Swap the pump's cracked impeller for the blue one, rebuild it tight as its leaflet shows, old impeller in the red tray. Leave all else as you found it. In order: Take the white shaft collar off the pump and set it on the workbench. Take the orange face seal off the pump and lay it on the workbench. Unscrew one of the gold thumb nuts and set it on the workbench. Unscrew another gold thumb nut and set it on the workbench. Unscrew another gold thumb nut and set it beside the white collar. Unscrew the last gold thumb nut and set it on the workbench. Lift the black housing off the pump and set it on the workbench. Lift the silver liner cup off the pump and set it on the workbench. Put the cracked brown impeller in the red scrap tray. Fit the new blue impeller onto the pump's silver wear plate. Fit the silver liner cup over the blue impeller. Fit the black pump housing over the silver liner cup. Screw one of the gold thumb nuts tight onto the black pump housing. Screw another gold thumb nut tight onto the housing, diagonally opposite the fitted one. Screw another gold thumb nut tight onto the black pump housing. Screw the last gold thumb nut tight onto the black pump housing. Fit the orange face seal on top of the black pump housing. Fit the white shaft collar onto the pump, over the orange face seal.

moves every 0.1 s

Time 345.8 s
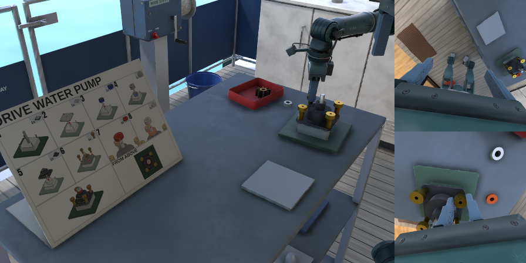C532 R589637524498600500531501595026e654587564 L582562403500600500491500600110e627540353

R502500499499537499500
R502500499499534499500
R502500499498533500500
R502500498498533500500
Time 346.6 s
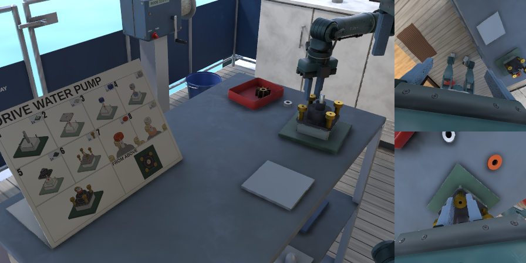C532 R589637525498600500595502531026e654588564 L582562403500600500491500600110e627540353

hold
hold
hold
hold
R500500500500499500512
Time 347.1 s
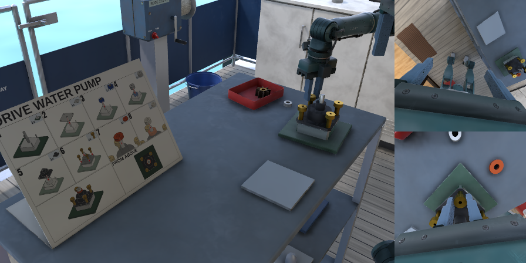C532 R589637524498600500591502542028e654588564 L582562403500600500491500600110e627540353

hold
hold
hold
R500499500500500500513
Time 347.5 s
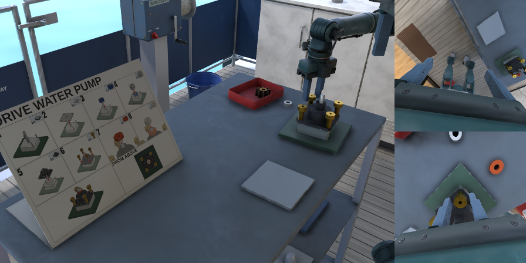C532 R589637524498600500590502543042e654588564 L582562403500600500491500600110e627540353

R500492500
R501482500
R508479506
R517483516
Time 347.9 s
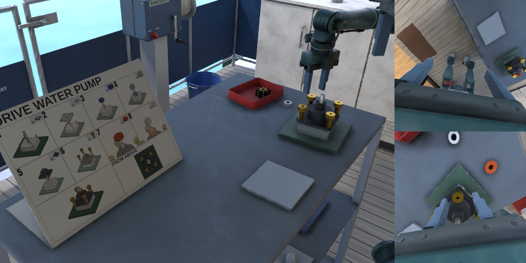C532 R592630526498600500590502543051e655586565 L582562403500600501491499600110e627540353

R528494526
R536506534
R536521533
R530535528
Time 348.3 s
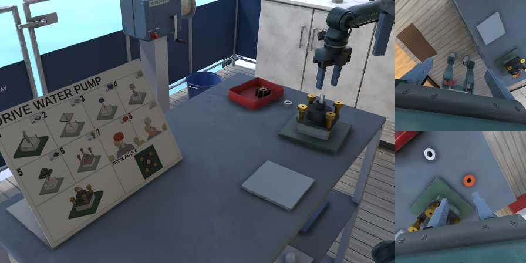C532 R606636540498600500590502543051e673574569 L582561403500600501491499600110e627540353

R520542518
R510541509
R504534504
R501524501
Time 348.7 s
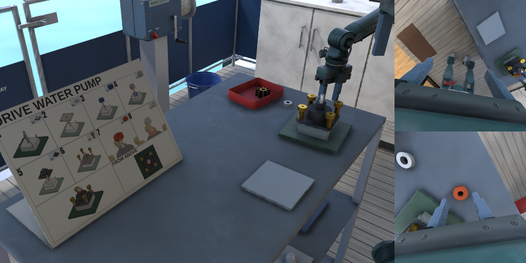C532 R610652543499600500590501543051e677571569 L582562403500600501491499600110e627540353

R500513500500500500500
hold
hold
R500506501e500507500
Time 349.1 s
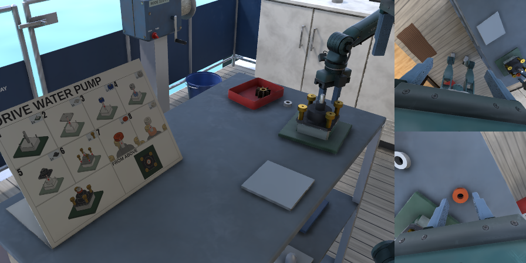C532 R610654543499600500590501543051e676572569 L582562403500600500491499600110e627540353

R500512501
R500512500
R500508500
R500505500
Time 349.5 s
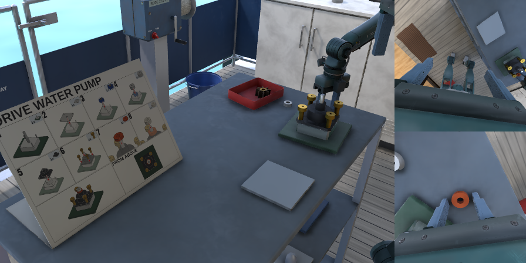C532 R610659543499600499590501543051e675575569 L582561403500600501491499600110e628540354

hold
hold
R500500500500500500460
R500500500500500500460
R500500500500500500460
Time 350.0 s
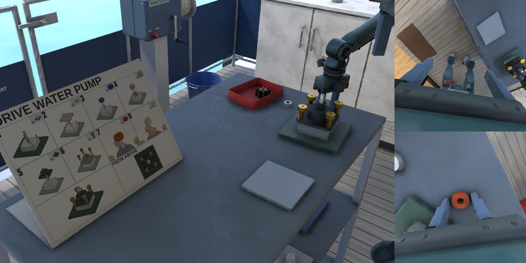C532 R610659543499600500590501543041e675575569 L582562403500600500491499600110e628541354

R500500500500500500460
hold
hold
hold
hold
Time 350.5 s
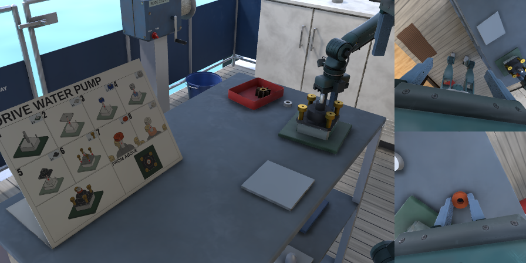C532 R610659543499600500590501543032e675575569 L582562403500600501491499600110e628541354

R500483500
R499464499
R497448494
R494440488
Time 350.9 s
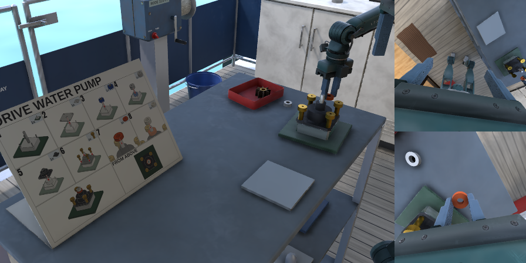C532 R609642542498600500590502543032e678572569 L582562403500600500491500600110e628541354

R489439479
R484445469
R478458457
R473472449
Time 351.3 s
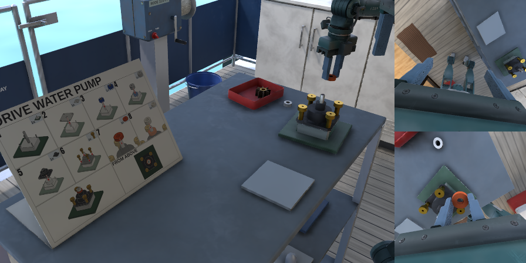C532 R602621527498600500590502543032e667579569 L582561403500600500491500600110e628541354

R472487447
R476499452e447523477
R485509468e471508486
R493514485e489502494
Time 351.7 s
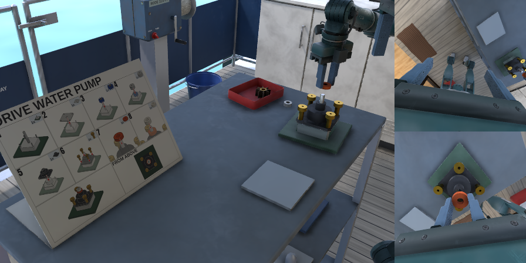C532 R593621510499600500590501543032e645590560 L582562403500600501491499600110e628540354

R497511495e498502499
R499504499
hold
hold
R500501500
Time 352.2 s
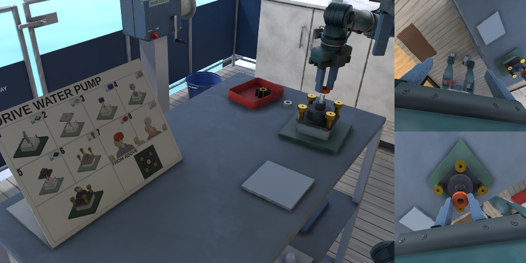C532 R593623510499600499590502543032e645590560 L582562403500600500491499600110e628541354

R500502501
R500503501
R500504501
R500505501
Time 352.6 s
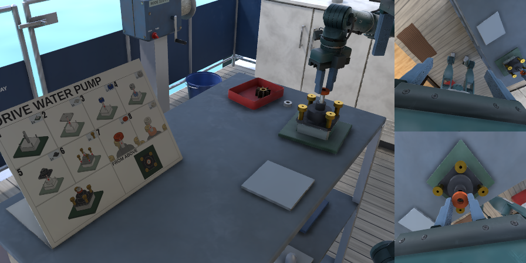C532 R593624510499600499590502543032e646590560 L582562403500600500491499600110e628541354

R500506500
R500505500
R500505500
R500505500
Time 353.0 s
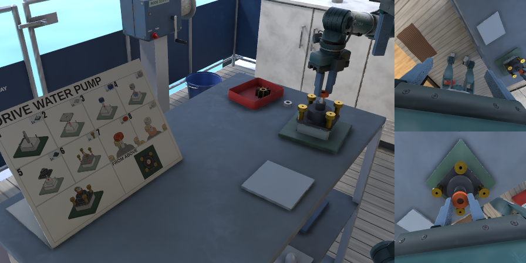C532 R593627510499600499590502543032e646591561 L582562403500600501491499600110e628541354

R500506500
R500505500
R500505500
R500505500
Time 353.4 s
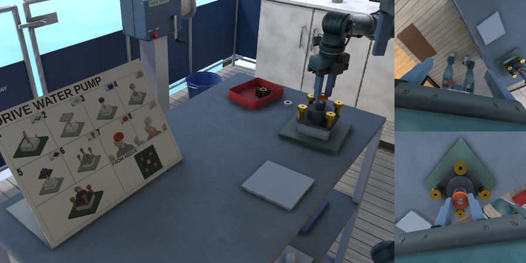C532 R593629510499600499590501543032e647591561 L582562403500600501491499600110e628541354

R500505499
R500505499
R500505500
R500505500
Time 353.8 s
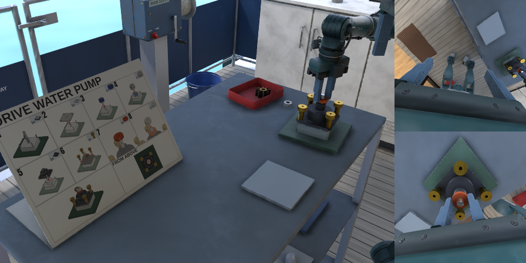C532 R593631510499600499590501543032e647592561 L582562403500600501491499600110e628541354

R500506500
R500506500
R500505500
R500507500
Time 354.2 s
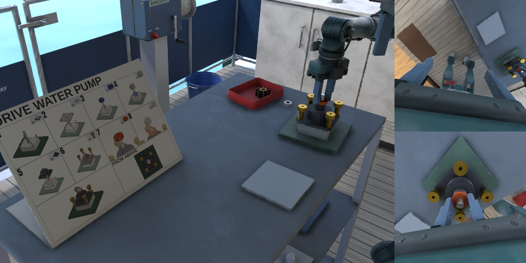C532 R593632510498600499590502543032e647592561 L582561403500600501491499600110e628541354

R500509500
R500500500
hold
hold
hold
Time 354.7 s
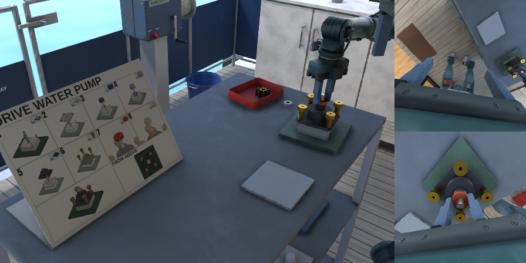C532 R593632510499600499590501543032e647592561 L582562403500600500491500600110e628541354

hold
hold
R500501500500500499519
hold
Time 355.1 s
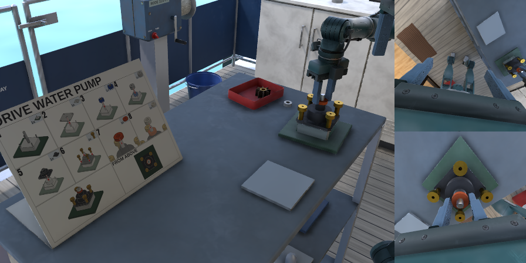C532 R593633510500600499590501543042e647592561 L582562403500600500491499600110e628541354

R500500500
hold
hold
hold
R500493500
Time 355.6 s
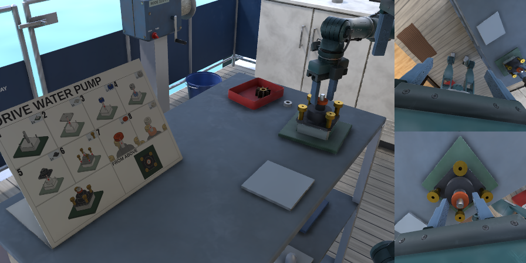C532 R593632510500600499590501543051e647592561 L582562403500600500491500600110e628541354

R500481500
R498475507500500500492
R493478520
R488486537
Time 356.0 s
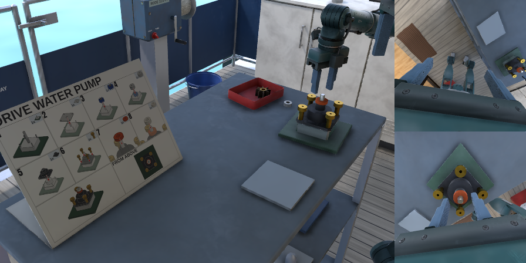C532 R591624514499600499590501543043e647590561 L582562403500600501491499600110e628541354

R484496552
R482505560
R482514562
R484526556
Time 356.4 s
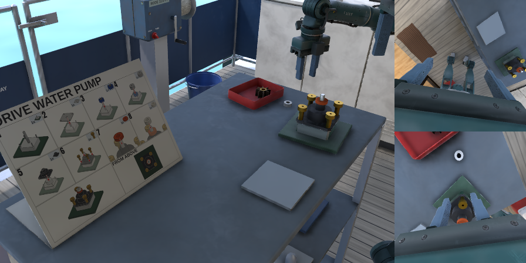C532 R584625538500600499590501543043e653587564 L582562403500600501491499600110e628541354

R486540548
R490549536
R494551521501500501500
R497544509
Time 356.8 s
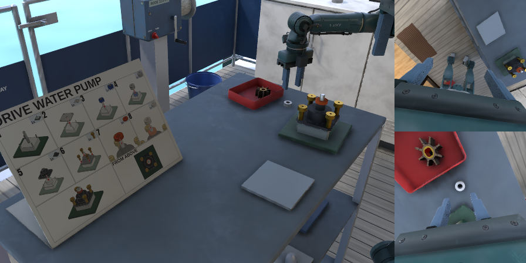C532 R579644554500600499590501543043e654590564 L582562403500600501491499600110e628541354

R499532503
R500519501
hold
R500502499
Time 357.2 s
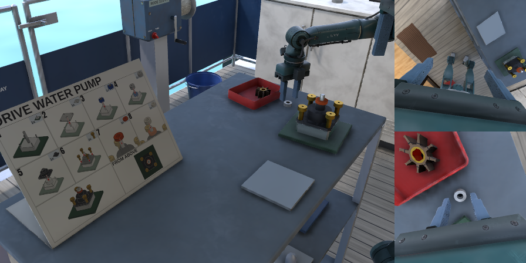C532 R579653555499600499590501543043e654592564 L582562403500600501491499600110e628541354

hold
hold
hold
R500507500
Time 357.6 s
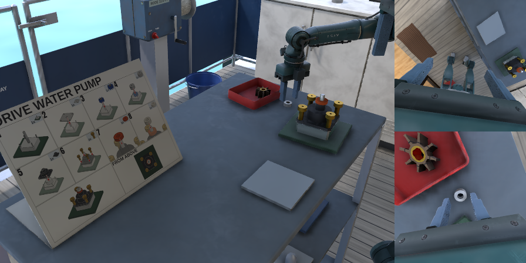C532 R579654555499600499590501543043e654592564 L582562403500600500491499600110e628541354

R500515501
R500515501
R500510501
R500505500
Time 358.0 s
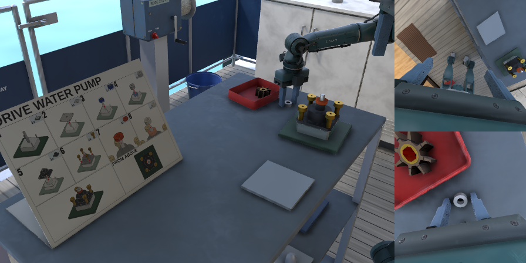C532 R579659555499600499590501543043e654594563 L582562403500600500491500600110e628541354

hold
hold
R500500500500500500460
R500500500500500500460
R500500500500500500460
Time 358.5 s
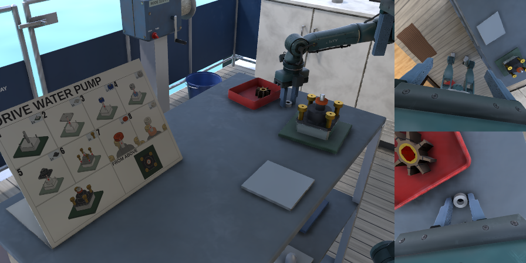C532 R579659555499600499590501543029e654594563 L582562403500600500491500600110e628541354

R500500500500500500467
hold
hold
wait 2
R500485500
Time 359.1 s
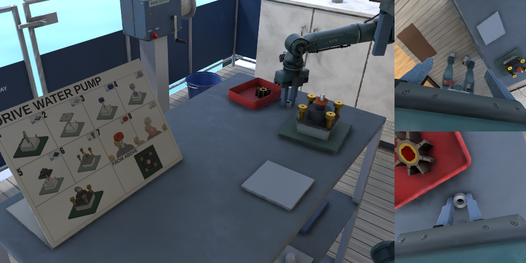C532 R579659555499600499590501543026e654594563 L582562403500600500491500600110e628541354

R500468499
R502452494
R503445488
R506443479
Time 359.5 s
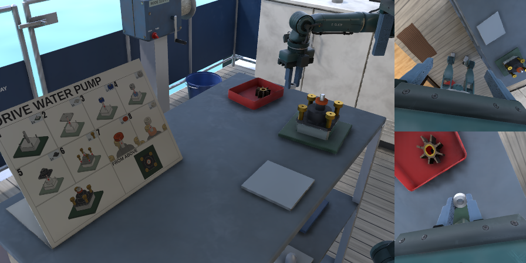C532 R580637551498600500590502543026e655589565 L582562403500600500491500600110e628541354

R509448470
R512457460
R514467450e489497496
R516479444e487499495
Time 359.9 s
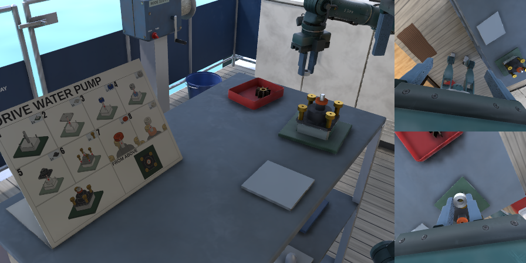C532 R586620533498600500590502543026e652587564 L582561403500600500491500600110e628541354

R517489442
R516499447
R513506455
R509512470
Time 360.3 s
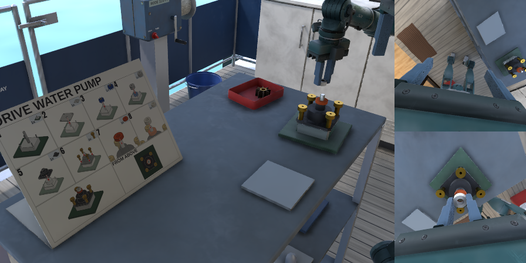C532 R592620512499600500590501543026e646589561 L582562403500600500491500600110e628541354

R504514485
R501510496
hold
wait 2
R500501500
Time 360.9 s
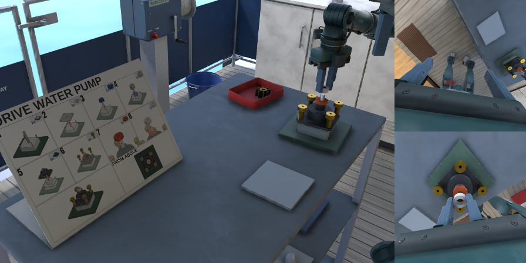C532 R593623510499600499590501543026e645590560 L582562403500600501491499600110e628541354

R500502500499500500500
R500503499
R500504500
R500505500
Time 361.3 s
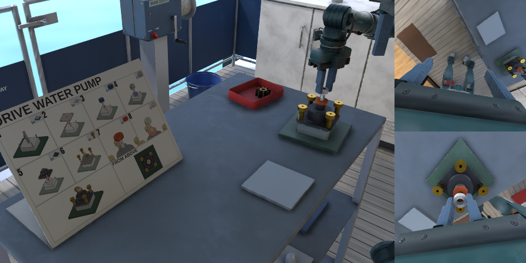C532 R593624510499600499590501543026e645591560 L582562403500600501491499600110e628541354

R500505500
R500505500
R500505500
R500505500
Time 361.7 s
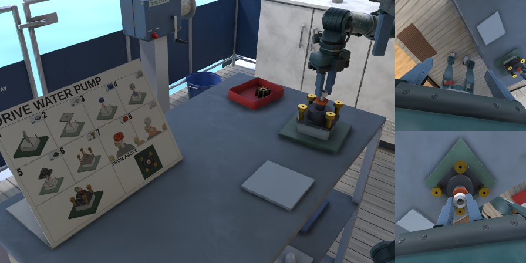C532 R593627510499600499590501543026e646591561 L582562403500600501491499600110e628541354

R500505500
R500505500
R500505500
R500504500
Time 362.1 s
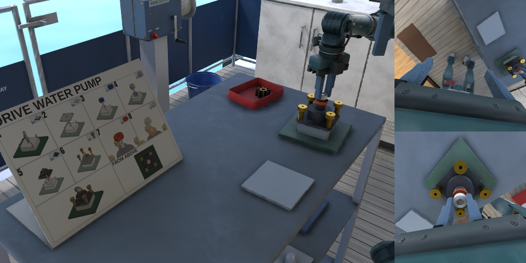C532 R593629510499600499590501543026e646592561 L582562403500600501491499600110e628541354

R500504500
R500505500
R500505500
R500507500
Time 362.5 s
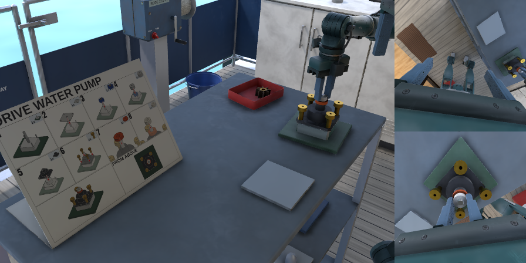C532 R593630510499600499590502543026e647592561 L582561403500600501491499600110e628541354

R500509500
R500500500
hold
hold
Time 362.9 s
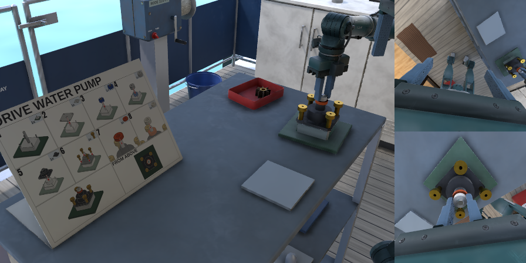C532 R593630510499600499590501543026e647592561 L582562403500600500491500600110e628541354

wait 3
R500502500
R500504500
R500506500
R500509500
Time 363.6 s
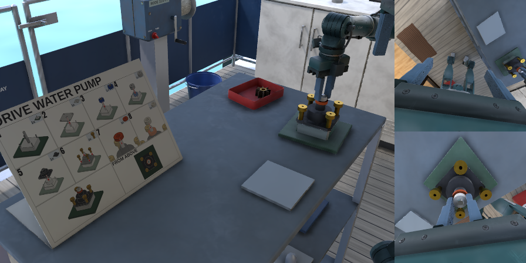C532 R593630510499600499590502543026e647592561 L582561403500600501491499600110e628541354

R500511500
R500513500
R500515499
R500517499
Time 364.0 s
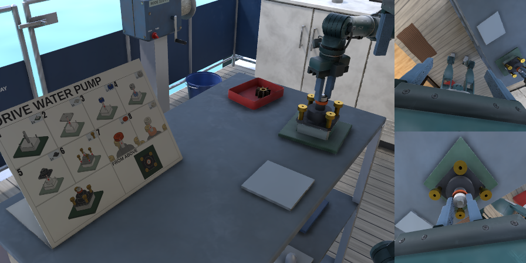C532 R593630510498600499591502542026e647592561 L583561403500600501491499600110e628541354

R499501500
hold
hold
hold
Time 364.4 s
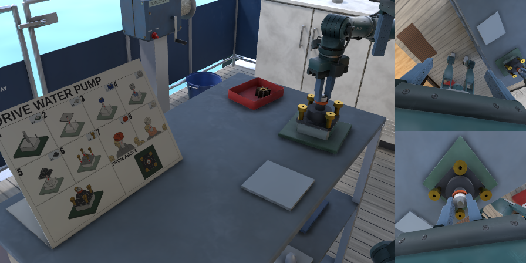C532 R593631510499600499590501543026e647592561 L582562403500600500491500600110e628541354

hold
hold
R500497500
R500495500
R500494499
